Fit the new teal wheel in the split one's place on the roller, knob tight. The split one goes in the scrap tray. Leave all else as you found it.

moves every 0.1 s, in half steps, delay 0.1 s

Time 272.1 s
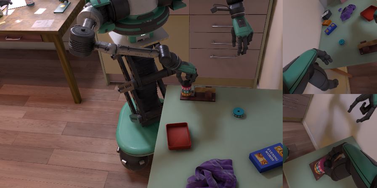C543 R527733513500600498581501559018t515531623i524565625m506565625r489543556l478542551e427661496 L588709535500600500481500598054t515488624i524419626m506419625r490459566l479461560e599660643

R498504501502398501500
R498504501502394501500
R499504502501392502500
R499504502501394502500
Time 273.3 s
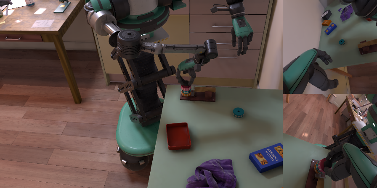C543 R527733512500600501407500537018t515531623i523564625m506564624r489543556l478542551e471671508 L588709535500600500481500598054t515488624i524419626m506419625r490459566l479461560e599660643

R500502500498466501500
R500500500498466501500
R498500501498464501500
R500502500498472501500
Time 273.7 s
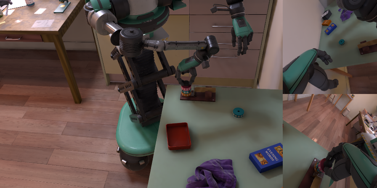C543 R527733512500600500401500512018t515531623i523564625m506564624r489543556l478542551e472670509 L588709535500600500481500598054t515488624i524419626m506419625r490459566l479461560e599660643

R500502500
hold
hold
R500494500
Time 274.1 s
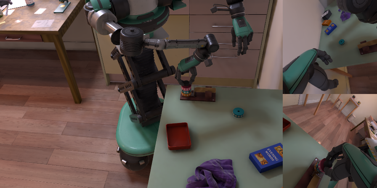C543 R527733512500600500400500509018t515531623i523564625m506564624r489543556l478542551e473670509 L588709535500600500481500598054t515488624i524419626m506419625r490459566l479461560e599660643

R498492501e502488499
R498494501
hold
hold
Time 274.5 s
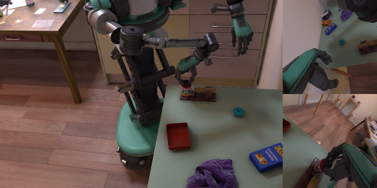C543 R527732512500600500400500509018t515531623i523564625m506564625r489543556l478542551e473668509 L588709535500600500481500598054t515488624i524419626m506419625r490459566l479461560e599659643

R498478501500504500500e499482498
R494458500500510500500e495466495
R476450496500518500500e475464484
R454454492500522500500e451460474 L496500499
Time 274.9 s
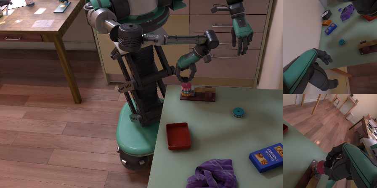C543 R525725512500600499401500516018t515531623i523564625m506564625r489543556l478542551e470663507 L588709535500600500481500598054t515488624i524419626m506419625r490459566l479461560e599660643

R428472486500526500500e428460466 L475504490500502500500
R408488482500530500500e408472461 L449508481500506500500
R399496478502530499500e399474465 L426514470500508500500
R399498478502530499500e396470474 L410516464500510500500
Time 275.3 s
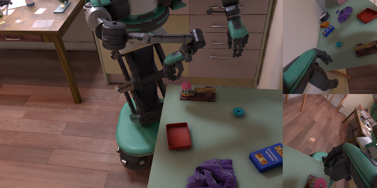C543 R507721509501600499407501536018t515531623i523564625m506564625r489543556l478542551e452656500 L578711532500600500485500599054t515488624i524419626m506419625r490459566l479461560e602665637

R399496478501530502500e396476483 L403516462500510500500
R397498480501530502500e395488489 L400518461500510500500
R399496480502530499500e393498496 L400518461500512500500
R397496478502530499500e391500505 L400516461500512500500
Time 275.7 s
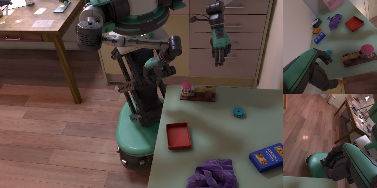C543 R483720504501600499419501558018t515531623i523564625m506564625r489543556l478542551e429652497 L554715522500600500494500600054t515488624i524419626m506419625r490459566l479461560e604680617

R397498478501530502500e394504512 L400518461500510500500
R399498480501530502500e394506521 L400518461498510501500
R399496480501530502500e398506530 L405522464498512501500e467544408
R401496479501528502500e402508537 L414528467500510500500e462534421
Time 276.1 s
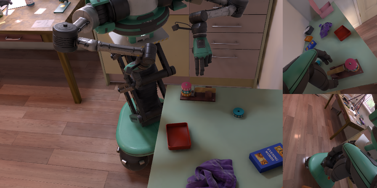C543 R461720499501600499434501575018t515531623i523564625m506564625r489543556l478542551e406653502 L533720514500600500502500600054t515488624i524419626m506419625r490459566l479461560e598692595

R404494481500528500500e410512541 L442534478500506500500
R407498484500526500500e419516545 L473540493
R426496487501522502500 L496528499
R450496491501516502500 L500508500498502501500
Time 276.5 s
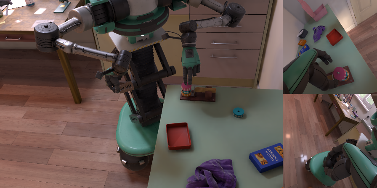C543 R444719496501600499447501585018t515531623i523564625m506564625r489543556l478542551e388656511 L528726512500600500504500600054t515488624i524419626m506419625r490459566l479461560e594696590

R476500494
hold
hold
hold
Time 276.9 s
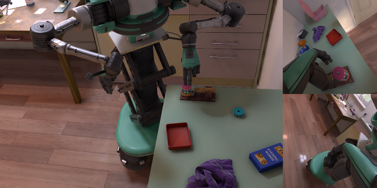C543 R441719495501600500450501586018t515531623i523564625m506564625r489543556l478542551e386657512 L528727512500600500505500600054t515488624i524419626m506419625r490459566l479461560e594696590

L498520507
L492544510
L494550508
L499542502
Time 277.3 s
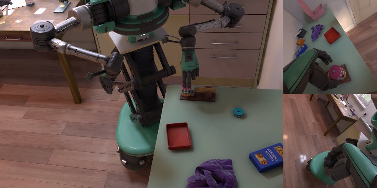C543 R441719495500600499450501586018t515531623i523564625m506564625r489543556l478542551e386657512 L527734513500600500505500600054t515488624i524419626m506419625r490459566l479461560e594699592

L501526502
hold
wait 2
Lt500494500i500506500m500506500
Lt500488500i500511500m500511500
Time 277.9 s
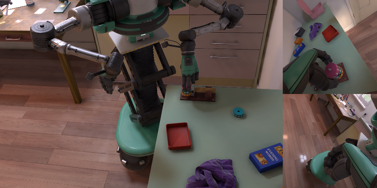C543 R441719495500600499450501586018t515531623i523564625m506564625r489543556l478542551e386657512 L527737513500600500505500600053t515488624i524420626m506419625r490459566l479461560e593700593

Lt500491500i500508500m500508500
Lt500495499i500501499m500501499r500500499l500500499
L500500500t500492498i499502499m500502498r500500497l500500497
Lt501485497i499506499m500506498
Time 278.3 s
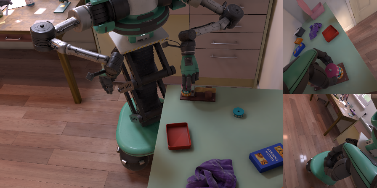C543 R441719495500600499450501586018t515531623i523564625m506564625r489543556l478542551e386657512 L527737513500600500505500600039t515480624i524426625m506425625r490459566l479461559e593700593

L500488500i499507499m500507498r500500497l501500497
L500470500t501485497i499510498m500510498r500500497l501499498
L499454498l501499498
L501446496r500500497l500500498
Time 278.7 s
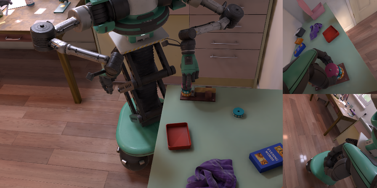C543 R441719495500600499450501586018t515531623i523564625m506564625r489543556l478542551e386657512 L527733513500600500505500600036t515478624i523427625m506426625r490460562l479460556e594698592

L504450478t501484497l500500498
L513464449r500499497l500500498
L519478424e488486456
L521492411r500499498l500499498
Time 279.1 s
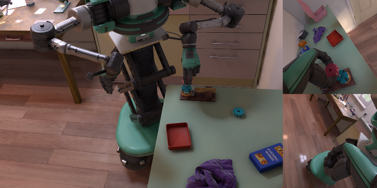C543 R441719495500600499450501586018t515531623i523564625m506564625r489543556l478542551e386657512 L529724506500600500505500600036t515478624i523428625m506427625r490459559l479460553e592695584

L523506409
L523524415r500499498
L517544433
L511564456
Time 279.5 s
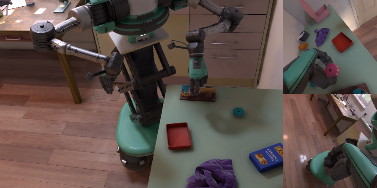C543 R441719495500600499450501586018t515531623i523564625m506564625r489543556l478542551e386657512 L533727487500600501505499600036t515478624i523428625m506427625r490458557l478459552e587696576

L506568478
L502558493
L500538500
L498516501
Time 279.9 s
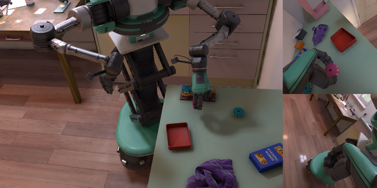C543 R441719495500600499449501586018t515531623i523564625m506564625r489543556l478542551e386657512 L534740482500600500505500600036t515478624i523428625m506427625r490458556l478459551e585700577

hold
hold
hold
L500516500
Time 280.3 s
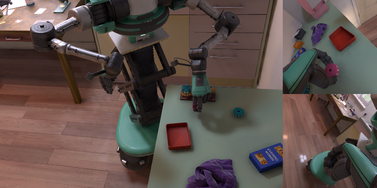C543 R441719495500600499450501586018t515531623i523564625m506564625r489543556l478542551e386657512 L534741482500600500505500600036t515478624i523428625m506427625r490458556l478459551e585701577

L500532500e499506502
L500536500e499506502
Rt501519494i499491497m499490496 L500528500
L498522501
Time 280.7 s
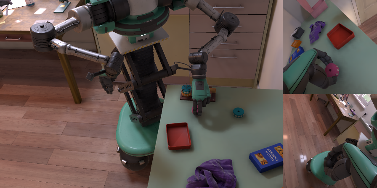C543 R441719495500600499450501586018t515531623i524564625m506564625r489543556l478542551e386657512 L534748482500600500505500600036t515478624i523428625m506427625r490458556l478459551e584702578

L498516501
L500508500
hold
hold
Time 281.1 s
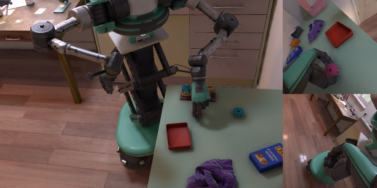C543 R441719495500600499450501586018t515531624i524564625m505564625r489543556l478542551e386657512 L534750482500600500505500600036t515478624i523428625m506427625r490458556l478459551e584703578

L502500499500502500500t500492498i500504499m500504499
L500500500500504500500t500501500i500501500m500501500
L501500502500502500500i500499500m500499500
L501500502500498500500t500501500i500498500m500498500
Lt500501500i500497500m500497500
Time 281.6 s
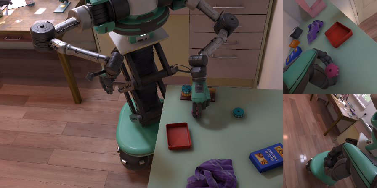C543 R441719495500600499450501586018t515531624i524564625m505564625r489543556l478542551e386657512 L534750482500600500506500600039t515480624i524427625m506426625r490458556l478459551e584703578

L500496500500498500500t500502500i500497500m500497500
L500478500t500508500i500493500m500493500r500500503l500501502
L500456500t500507500m500495500r500501504l500502505
L500432500r500503505
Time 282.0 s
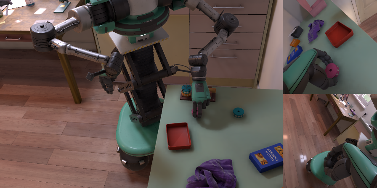C543 R441719495500600499450501586018t515531624i524564625m505564625r489543556l478542551e386657512 L534745482500600500505500600052t515486625i524420625m506419625r490458559l478460554e585702577

L497418505r500501505
L494416524r500500504l501500502
L488428549r500499503e522474513
L483456573r500500502l500500502e527484530
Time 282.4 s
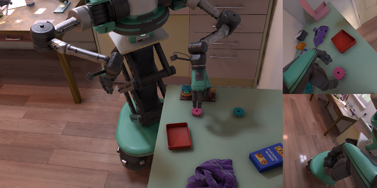C543 R441719495500600500450501586018t515531624i524564625m505564625r489543556l478542551e386657512 L533730486500600500505500600054t515488624i524419625m506418625r491460564l479461557e588696578

L479482589r500500502l500500502e526496543
L478498595e525504547
L479502591e520504544
L482502571e516502535
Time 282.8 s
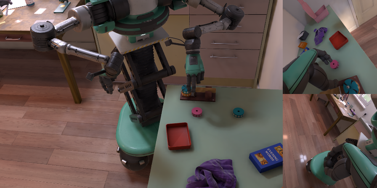C543 R441719495500600500450501586018t515531624i524564625m505564625r489543556l478542551e386657512 L528726507500600499505501600054t515488624i524419625m506418625r491460566l479461559e593696587

L486502549
L493502527
hold
R500500500 L500500500500500500500
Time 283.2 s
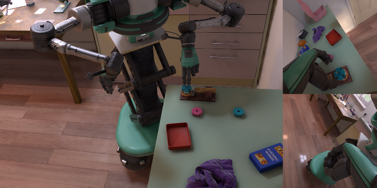C543 R441719495500600499450501586018t515531624i524564625m505564625r489543556l478542551e386657512 L527726513500600500505500600054t515488624i524419625m506418625r491459566l479461559e594696590

hold
hold
L501520502
L501540502
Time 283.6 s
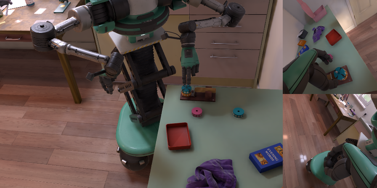C543 R441719495500600499450501586018t515531624i524564625m505564625r489543556l478542551e386657512 L527728513500600500505500600054t515488624i524419625m506418625r491459566l479461559e594697591

L500550500
L500550500
L500548500
L500540500
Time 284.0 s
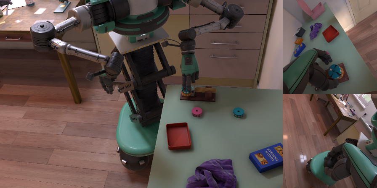C543 R441719495500600499450501586018t515531624i524564625m505564625r489543556l478542551e386657512 L527739513500600500505500600054t515488624i524419625m506418625r491459566l479461559e593700594

L501524502
hold
hold
L500498500
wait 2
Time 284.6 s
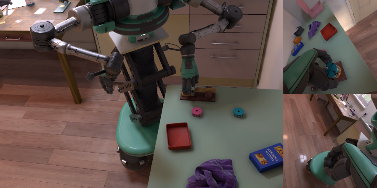C543 R441719495500600499450501586018t515531624i524564625m505564625r489543556l478542551e386657512 L527742513500600500505500600054t515488624i524419625m506418625r491459566l479461559e593701595

Lt500494500i500506500m500505500
Lt500489500i500511500m500511500
Rt503519494 Lt500488500i500512500m500512500
Lt500498500i500501500m500501500
Lt500495499i499500500m500500499r500500498l500500499
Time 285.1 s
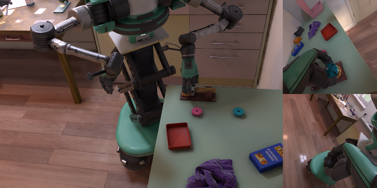C543 R441719495500600499450501586018t515531624i524564625m505563625r489543556l478542551e386657512 L527742513500600500505500600039t515480625i524426625m506426626r491459566l479461559e593701595

Lt501488497i499503499m500504498r500500497l501500497
Lt501486497i499506499m500507498
Lt501485497i499510498m500510498r499500497l501499497
L500488500i499511498m500511497r499500497
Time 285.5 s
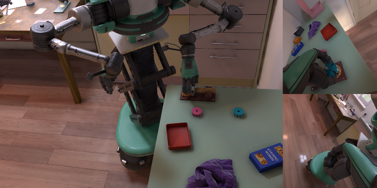C543 R441719495500600499450501586018t515531624i524564625m505563625r489543556l478542551e386657512 L527742513500600500505500600036t516478624i524427625m506426625r490460562l479460556e593701595

L500468500l500500498
L500452500t500485497m500509498r500500497l500500498
L501444502i499508499l500500498e508478483
L498442494e504478476
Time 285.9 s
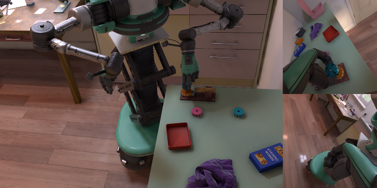C543 R441719495500600499450501586018t515531624i524564625m505563625r489543556l478542551e386657512 L527731513500600500505500600036t515478624i524428625m506427625r490460559l479460553e594699592

L495442481t501484496r500499498l500499498e496482464
L488454456
L480476427
L474490405i499508498r500499498l500499499
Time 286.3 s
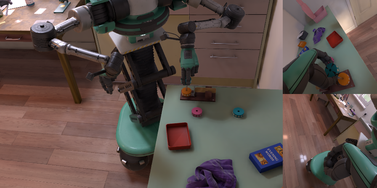C543 R441719495500600499450501586018t515531624i524564625m505563625r489543556l478542551e386657512 L524724504500600500505500600036t515478624i524428626m506427625r490459557l478459552e590696582

L473498400
L472500398
L472500398
L475500399
